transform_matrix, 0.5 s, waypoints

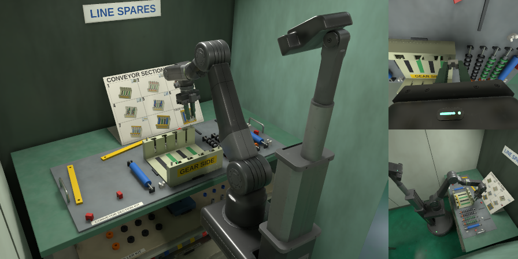R 603 -62 165, -20 -5 -98, 22 -98 0, 23. Base. Camera -639 606 873, 76 -42 -49, -48 -88 1
matrix: 0.954 0.220 -0.202 0.603 0.215 -0.975 -0.049 -0.062 -0.208 0.004 -0.978 0.165; gripper: 0.023
base: 0.000 0.000 0.000

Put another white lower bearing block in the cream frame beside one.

matrix: 0.961 0.080 -0.263 0.589 0.078 -0.997 -0.017 -0.019 -0.264 -0.004 -0.965 0.147; gripper: 0.000
